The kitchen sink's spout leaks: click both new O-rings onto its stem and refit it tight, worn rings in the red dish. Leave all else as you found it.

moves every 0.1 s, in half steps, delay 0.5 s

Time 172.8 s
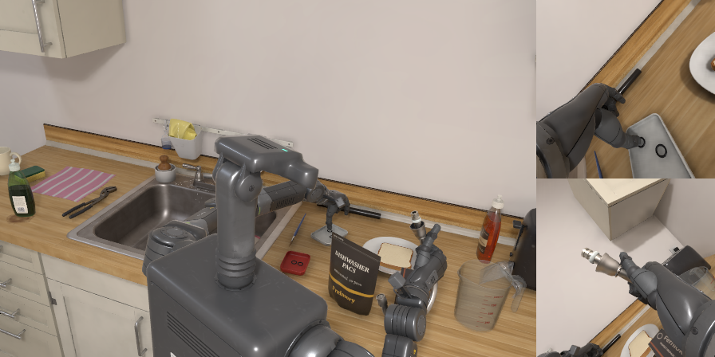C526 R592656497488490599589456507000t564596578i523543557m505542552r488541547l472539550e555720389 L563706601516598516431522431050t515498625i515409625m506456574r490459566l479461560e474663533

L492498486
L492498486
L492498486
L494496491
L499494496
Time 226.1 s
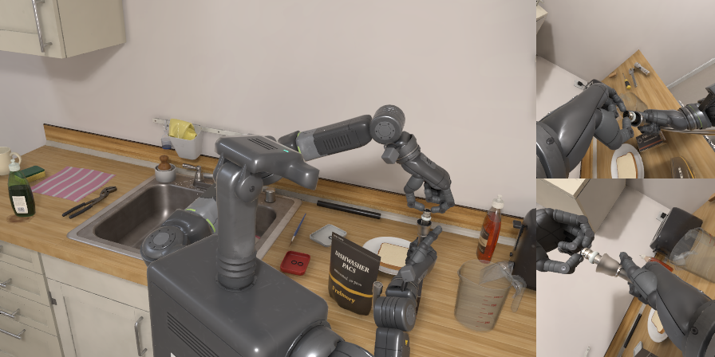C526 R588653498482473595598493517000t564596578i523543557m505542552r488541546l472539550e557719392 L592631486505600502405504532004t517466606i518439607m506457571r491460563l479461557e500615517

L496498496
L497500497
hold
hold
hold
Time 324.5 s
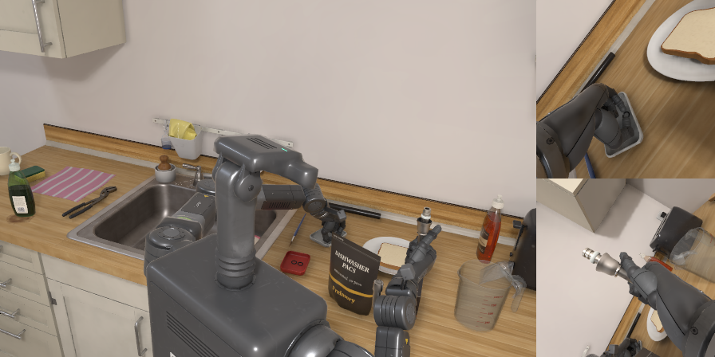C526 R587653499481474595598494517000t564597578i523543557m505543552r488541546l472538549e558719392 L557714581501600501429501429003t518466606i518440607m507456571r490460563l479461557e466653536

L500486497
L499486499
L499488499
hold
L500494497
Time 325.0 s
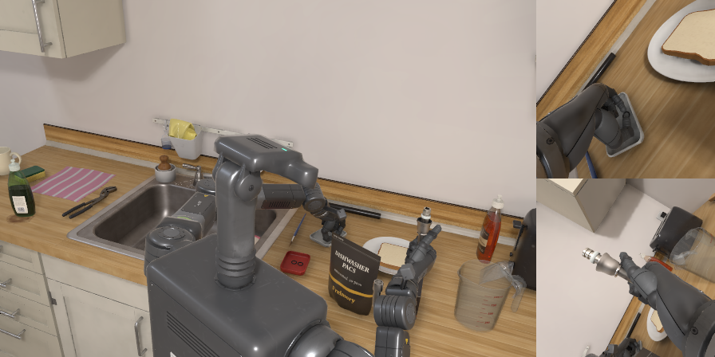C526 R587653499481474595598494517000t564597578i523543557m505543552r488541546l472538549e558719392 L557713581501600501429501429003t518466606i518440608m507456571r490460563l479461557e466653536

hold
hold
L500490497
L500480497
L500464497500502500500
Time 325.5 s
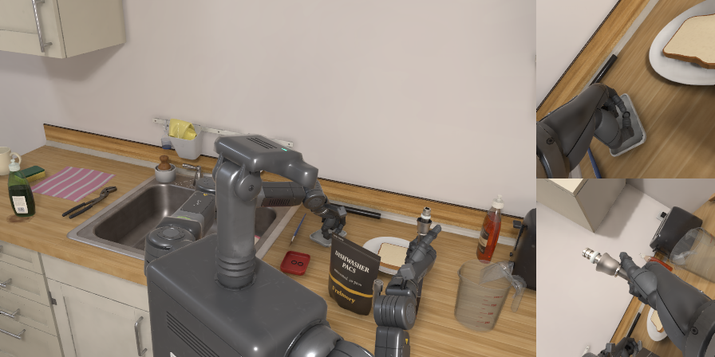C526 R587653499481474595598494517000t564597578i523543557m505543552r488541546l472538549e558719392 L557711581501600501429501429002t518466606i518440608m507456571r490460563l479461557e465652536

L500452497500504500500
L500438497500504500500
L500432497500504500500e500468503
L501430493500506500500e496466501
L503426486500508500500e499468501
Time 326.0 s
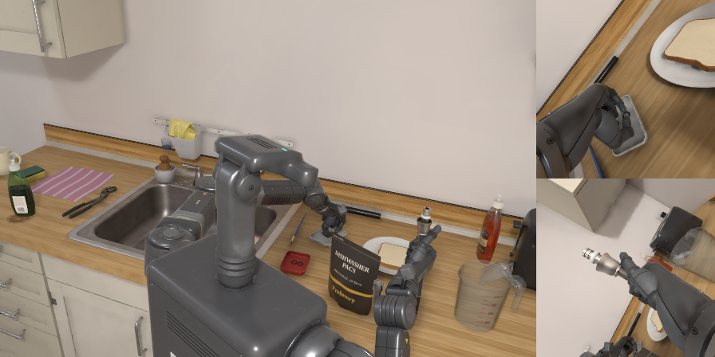C526 R587653499481474595598494517000t564597578i523543557m505543552r488541546l472538549e558719392 L557708581501600501429501430002t518466606i518440608m507456571r490460563l479461557e465651536

L509426472500510500500e497470500
L515420461501512499500
L518420446501514499500
L521416438500516500500
L522414434500516500500m500500501
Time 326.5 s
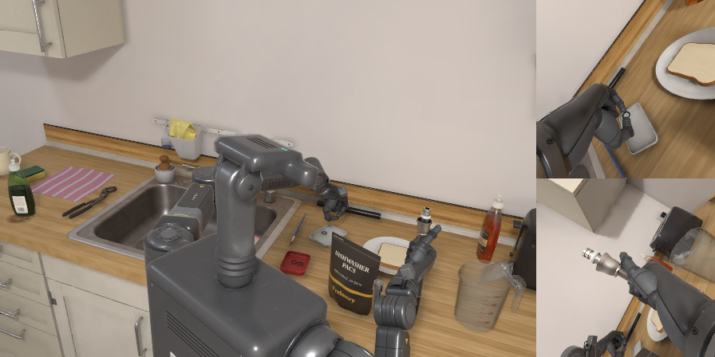C526 R587653499481474595598494517000t564597578i523543557m505543552r488541546l472538549e558719391 L557692580501600501426502433002t518466606i518440608m507456570r490460563l479461557e464645537

L523414435500516500500
L523416435500516500500e516456490
L522416437500518500500e519460490
L521416435500518500500e526462489
L521416435500516500500e526460486
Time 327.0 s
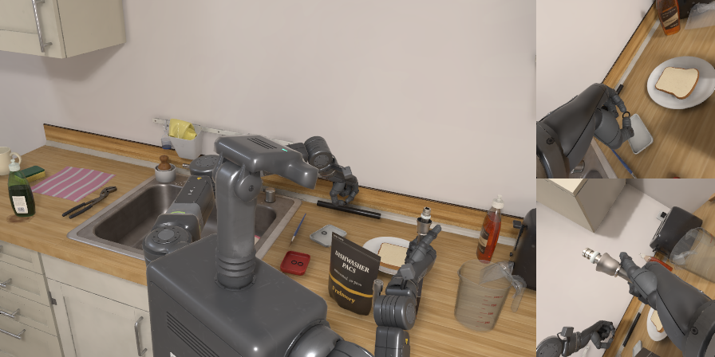C526 R587653499481474595598494517000t564597578i523543557m505543552r488541546l472538549e558719392 L561672569502600502418503442002t518466606i518440608m507456571r490460563l479461557e464637537

L522416437503516500500
L523414435501518499500
L522420434500518500500
L522424431500518500500
L525436425501522499500
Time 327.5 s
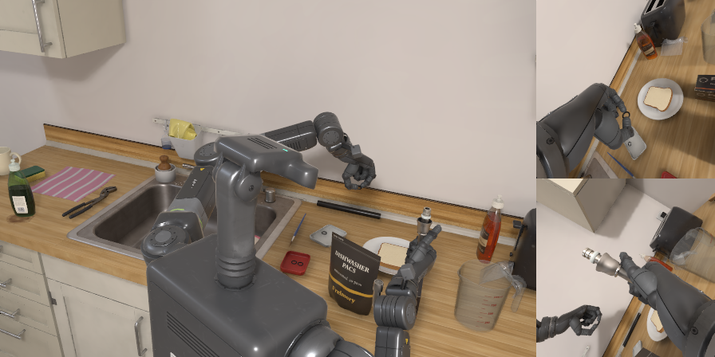C526 R587653499481474595598494517000t564597578i523543557m505543552r488541546l472538549e558719392 L567651552502600502411503455002t518466606i518440608m507457571r490460563l479461557e469627535

L528450417501526499500
L529466410501530499500e536480479
L532480404501534499500e536486479
L534486400501536499500
L534488400501536499500
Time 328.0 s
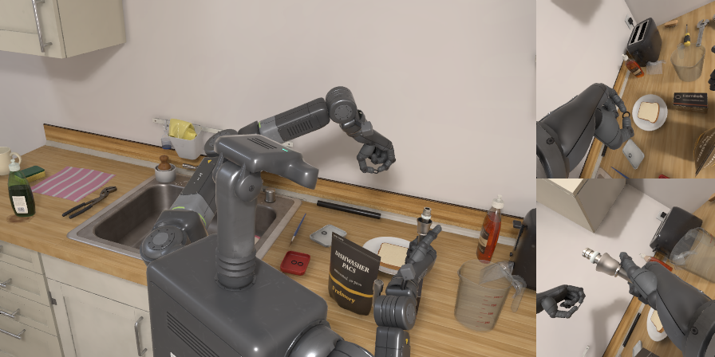C526 R587653499481474595598494517000t564597578i523543557m505543552r488541546l472538549e558719392 L574630535503600502404504471002t518466606i518440608m507457571r490460563l479461557e477616530

L534486400501536499500
L532488401500536500500
L528492411500532500500
L525498425501528499500e537496472
L518506446501520499500
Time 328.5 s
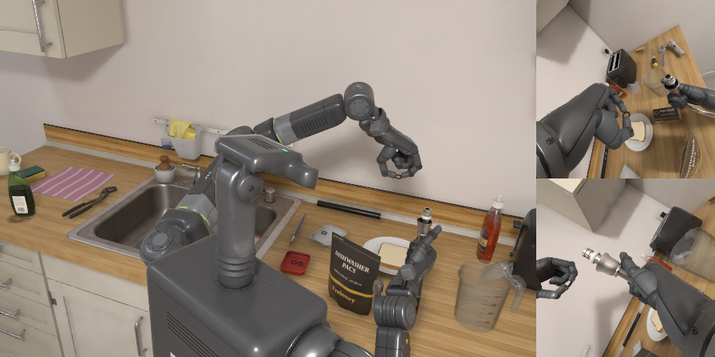C526 R587653499482474595598494517000t564597578i523543557m505543552r488541546l472538549e558719392 L581624514504600503400505496002t518466606i518440608m507457571r490460563l479461557e487612524

L507512468501512499500
L500520486
L499520496499502499500
L497514500
L497508500
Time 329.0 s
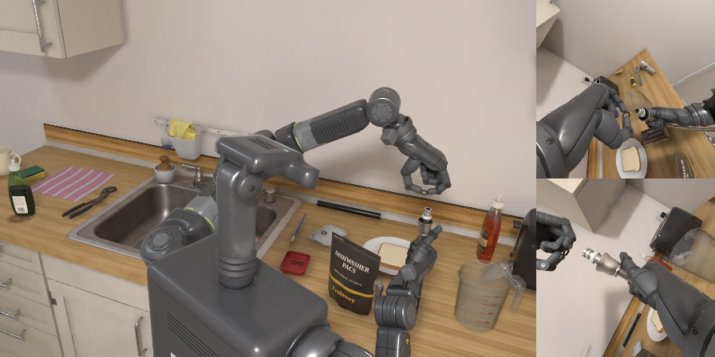C526 R588653499481474595598494517000t564597578i523543557m505543552r488541546l472538549e558719392 L591622489506600503404505529002t518466606i518440608m507457571r490460563l479461557e499611516

hold
hold
hold
hold
hold
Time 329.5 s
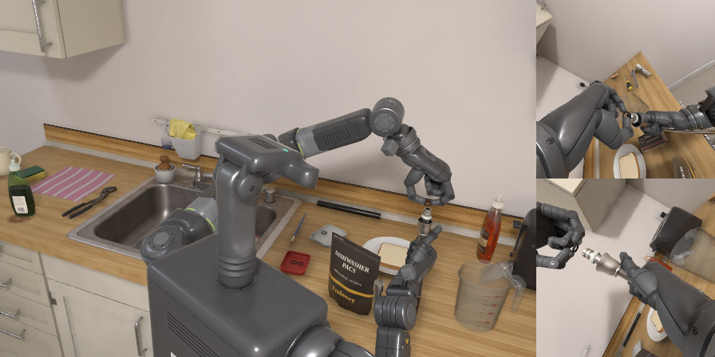C526 R588653499481474595598494517000t564597578i523543557m505543552r488541546l472538549e558719392 L591627486506600502405505532002t518466606i518440608m507457571r490460563l479461557e500614516

L494498500
hold
hold
L497498500
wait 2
L499498499499500501500
L499500499496500504500
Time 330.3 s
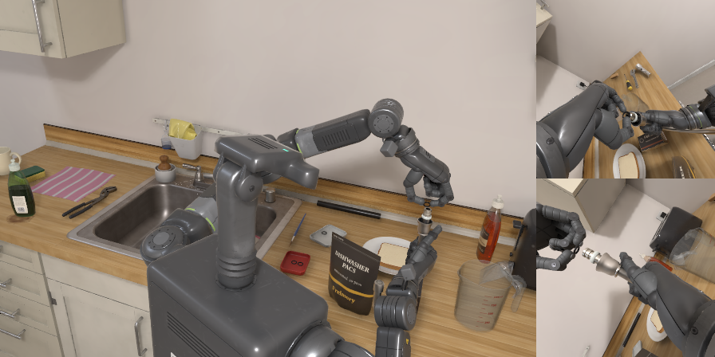C526 R588653499481474595598494517000t564597578i523543557m505543552r488541546l472538549e558719392 L591627486506600502405505532002t518466606i518440608m507457571r490460563l479461557e500614517

L500500500491500506500
L500500500489500506500
L500500500489500506500
L500500500489500506500
L500500500487500507500
L500500500489500506500
L500500500491500506500
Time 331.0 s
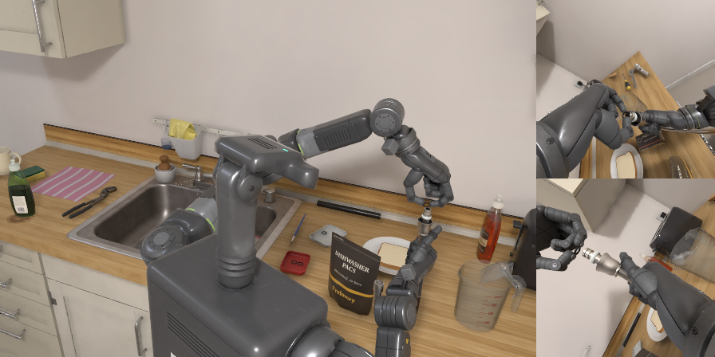C526 R587653499481474595598494517000t564597578i523543557m505543552r488541546l472538549e558719392 L591628486504600499405504532002t518466606i518440608m507457571r490460563l479461557e501615517

L500500500493500504500
L500500500494500503500
hold
hold
L496496499500500500500
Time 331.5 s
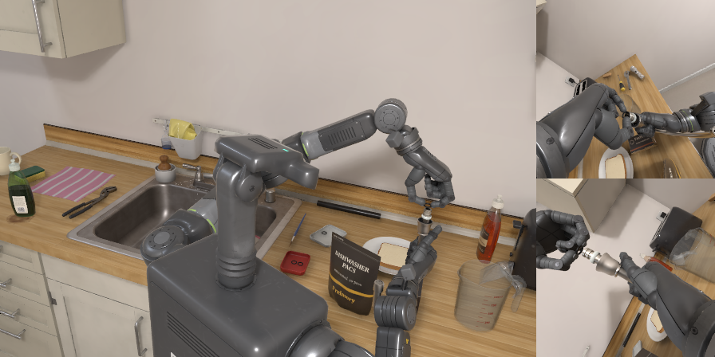C526 R588653499481474595598494517000t564597578i523543557m505543552r488541546l472538549e558719392 L592628486498599488405502531002t518466606i518440608m507456571r490460563l479461557e503617516

hold
hold
L499500499
hold
hold
L497500497
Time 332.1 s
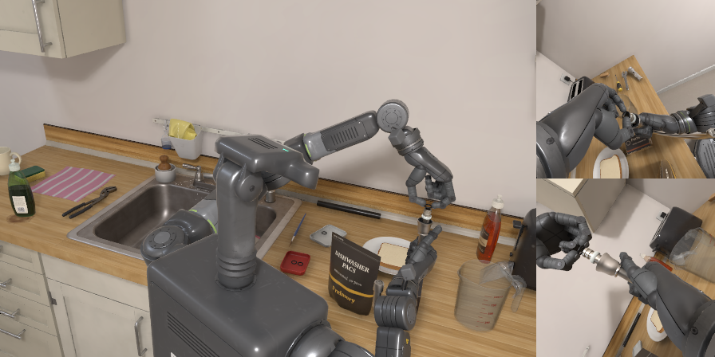C526 R587653499481474595598494517000t564597578i523543557m505543552r488541546l472538549e558719392 L592628486496599484405501531003t518466606i518440608m507456571r490460563l479461557e504617515

hold
L497502500
L497500500
hold
hold
hold
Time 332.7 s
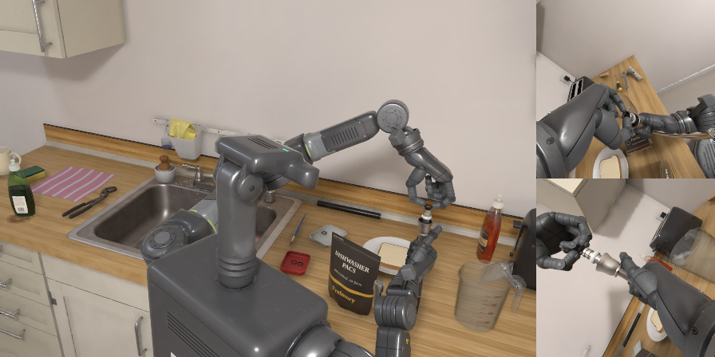C526 R588653499481474595598494517000t564597578i523543557m505543552r488541546l472538549e558719392 L592629486496599484405501531003t518466606i518440608m507456571r490460563l479461557e504618515

hold
L497500500
hold
L497500500
L499500499
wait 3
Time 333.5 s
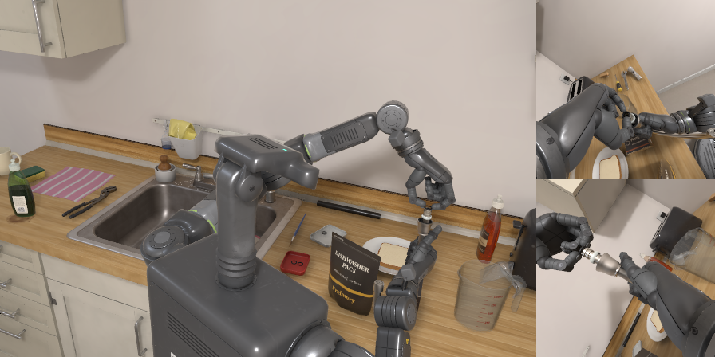C526 R588653499481474595598494517000t564597578i523543557m505543552r488541546l472538549e558719392 L592629486496599484405501531003t518466606i518440608m507456571r490460563l479461557e504618515

hold
hold
L497500497
hold
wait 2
L497500500504500499500t500498500i500502499m500500499
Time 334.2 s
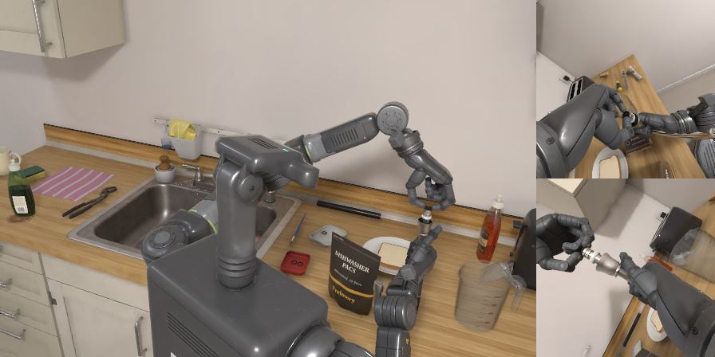C526 R588653499481474595598494517000t564597578i523543557m505543552r488541546l472538549e558719392 L592630486496599484405501531003t518466606i518440608m507456571r490460563l479461557e504618515

L497500500506500497500m500500498r499499499l500500499
L497500497509500494500r499499498l500499498
L497500497511500494500t500498499m500500498
L497500497511500494500
L497500497511500494500
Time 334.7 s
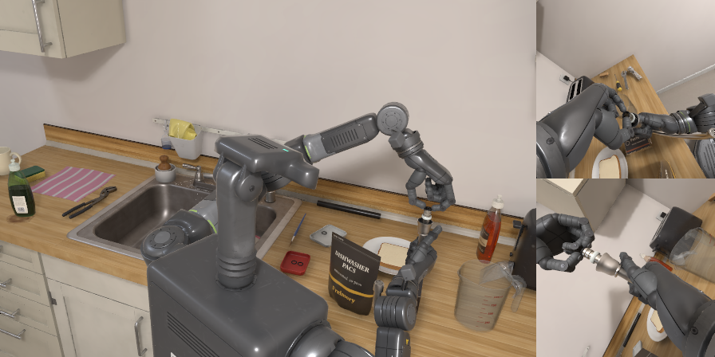C526 R588653499482474595598494517000t564597578i523543557m505543552r488541546l472538549e558719391 L592630486496599484405501531003t517466606i518440608m507456571r490460563l479461557e504618515

L497500497511500494500e491490503
L496500499510500496500
hold
hold
hold
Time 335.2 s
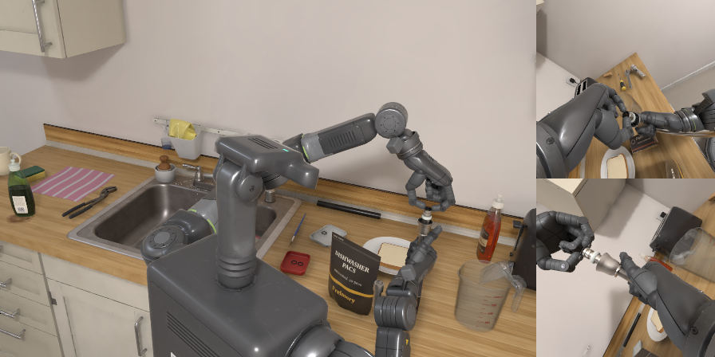C526 R588653499482474595598494517000t564597578i523543557m505543552r488541546l472538549e558719391 L592630486500600492405503532003t517466606i518439608m507456569r490459561l478460555e503617516

L499500499500512500500i501503499r500500499
L499502499500524500500m500500499l501500499
L499502499500528500500
L499502499500526500500i500504498r500499499
L497498497501506499500
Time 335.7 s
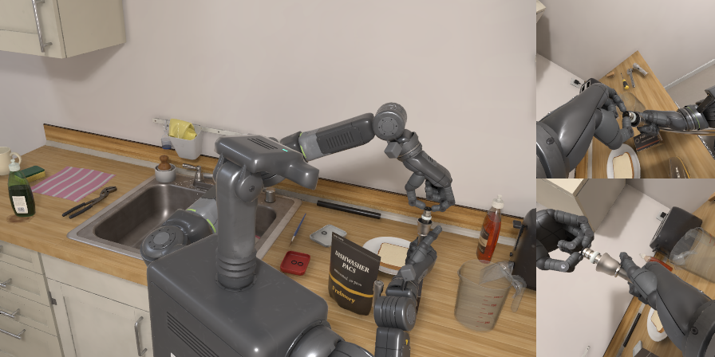C526 R587653499482474595598494517000t564597578i523543557m505543552r488541546l472538549e558719392 L592630486502600498405503532003t517466606i518439608m507456568r490459561l478460555e501616516

L497498497500484500500
L496498499500472500500
L496498499499468499500
L496498499499466499500e482480507
L497500500500470500500
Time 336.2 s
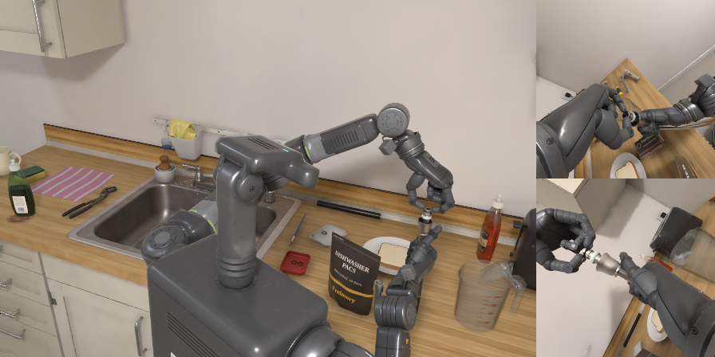C526 R588653499482474595598493517000t564597578i523543557m505543552r488541546l472538549e558719392 L592631486502600498412503548003t518466606i518440608m507456568r490459560l479460555e504618515

L497498500501488499500
L499498499501506499500
L499498499500518500500
L499498499500518500500
L499498499500512500500
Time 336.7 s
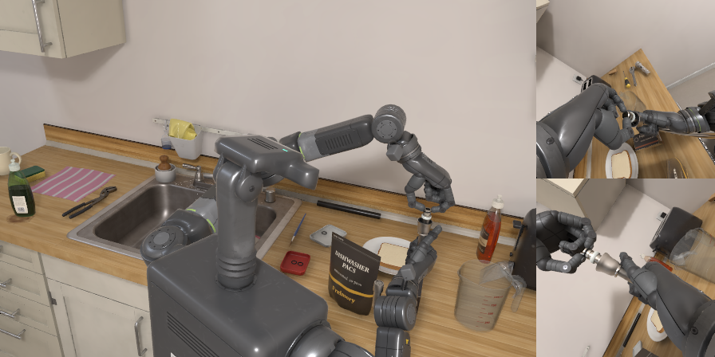C526 R587653499482474595598493517000t564597578i523543557m505543552r488541546l472538549e558719392 L592631486503600498403503524004t517467607i518440608m507456568r490458560l479460554e501616517

hold
hold
L496498499
hold
hold
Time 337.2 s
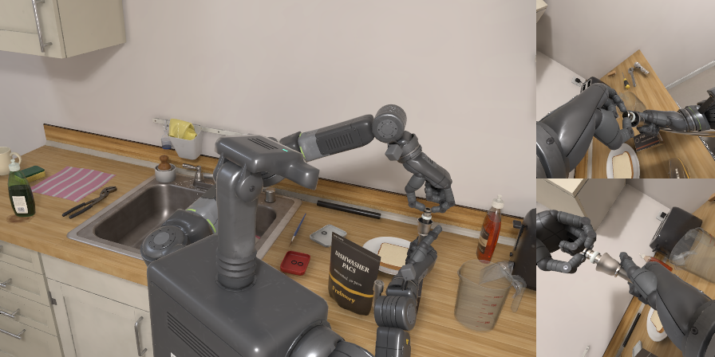C526 R588653499482474595598494517000t564597578i523543557m505543552r488541546l472538549e558719392 L592631487503600498405503530004t517467607i518440608m507456568r490458560l479460554e501616517

L499500499
L499502499
hold
hold
hold
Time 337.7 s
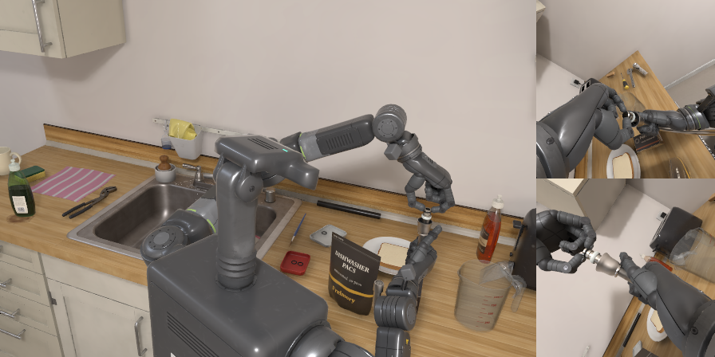C526 R587653499481474595598493517000t564597578i523543557m505543552r488541546l472538549e558719392 L592631486503600498405503532004t517467607i518440608m507456568r490458560l479460554e501616517

hold
L497502500
hold
L497502500
hold
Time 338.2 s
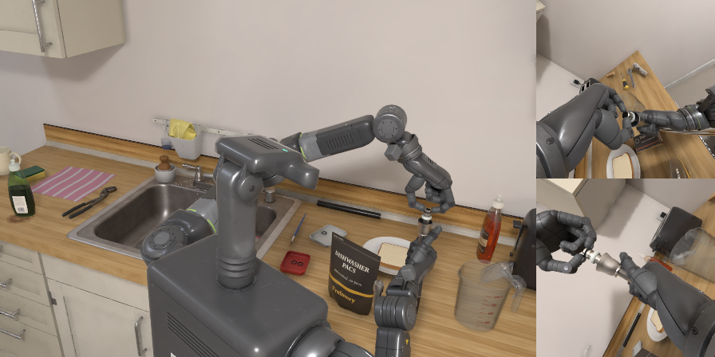C526 R588653499482474595598494517000t564597578i523543557m505543552r488541546l472538549e558719392 L592631486503600498405503532004t517467606i518440608m507456568r490458560l479460554e501616517

hold
Lt501498500i500503499
Li500502499
Lm500500501r500501501l500500501
Lm499500502
Lt500499500r500501502l500501502
Lm500500502
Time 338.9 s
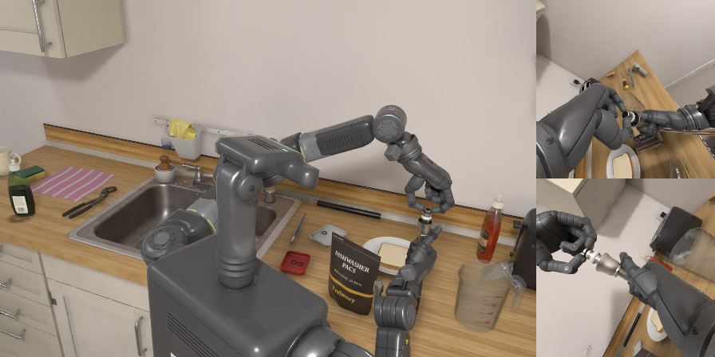C526 R588653499482474595598494517000t564597578i523543557m505543552r488541546l472538549e558719392 L592632486503600498405503532003t517467606i518440608m507456568r490458560l479460554e501616517

hold
Lr500500501
Lm500500501l501500501
hold
Lt500498500
Lt501495499i501505498m500500499r500500499l500499499
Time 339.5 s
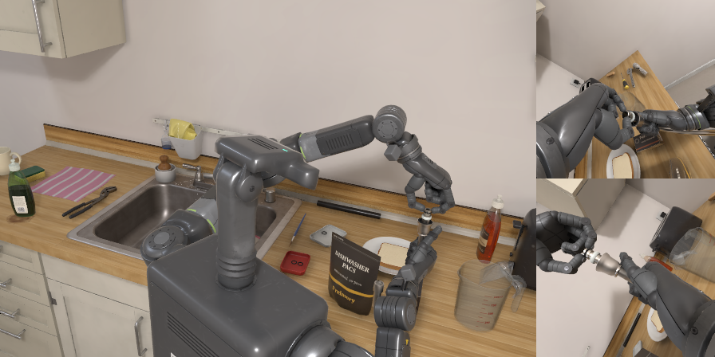C526 R588653499482474595598494517000t564597578i523543557m505543552r488541546l472538549e558719392 L592632486503600498405503532003t518466606i518439608m506457569r490459562l478460556e501616517

L497500497m500500497r500500497l500500498
L497500497506500497500l501500498
L497500497513500496500m500500497r500500497l501499498
L497498497517500495500t500495498m500500497r500499497l501499498
L497498497523500492500m500500497l500500498
L497498497526500489500m500500497r500499497l500500498
L497498497527500490500
L497498497527500490500
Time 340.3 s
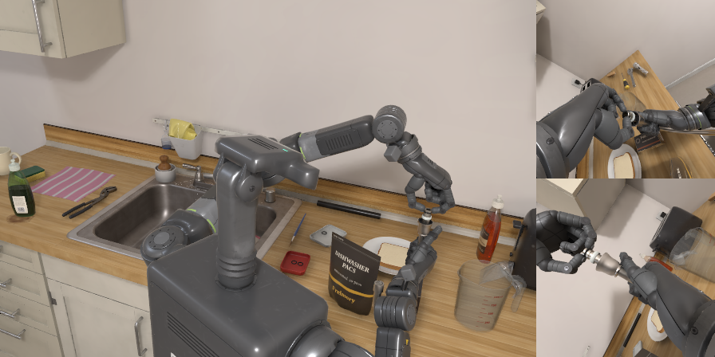C526 R588653499482474595598494517000t564597578i523543557m505543552r488541546l472538549e558719392 L592632486504600500405503532003t518466606i518439608m507457568r490460561l479460555e501616517

L497498497524500490500m500499499r499499499l500499499
L497500497520500492500
L497498497517500495500
L496498499511500497500
L496498499506500497500t501496499m500499500r500499500
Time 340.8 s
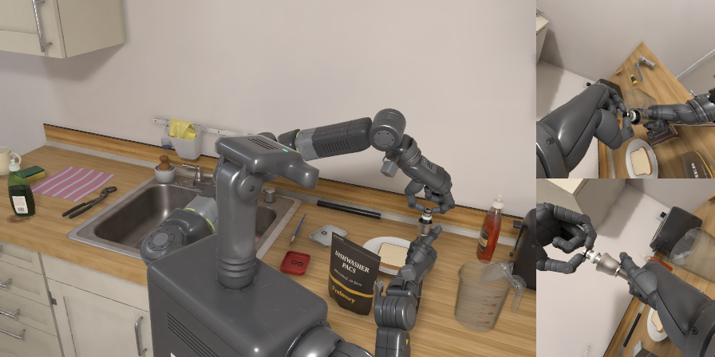C526 R587653499481474595598494517000t564597578i523543557m505543552r488541546l472538549e558719392 L592631487510598519405504532003t518466606i518439608m507457564r490458557l479460552e499613517

L497500500503500497500t501498499i501503498m500500501r500500501l500500501
Lm500500503r500500502l501501502
Lm500501503r500501503
L497498497i500503499m500500503l501501502
Lt501497499
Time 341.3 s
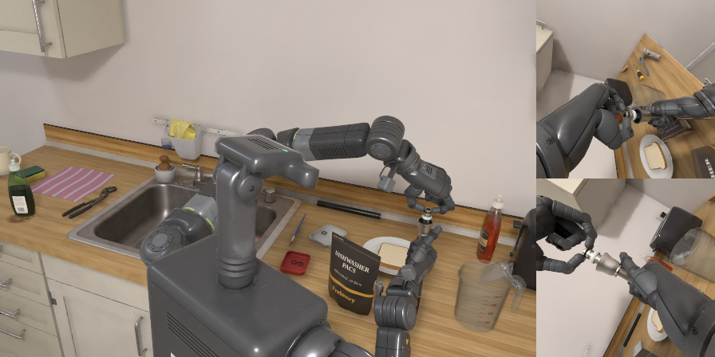C526 R588653499481474595598494517000t564597578i523543557m505543552r488541546l472538549e558719392 L592631487516592535406503533004t517466606i518439608m507456563r490458556l478459551e498610516

L499498499496500501500m500500501
L499498499490500504500r500500501
L497498500484500507500
L499498501480500508500m500500501
L499498501477500508500e500508503
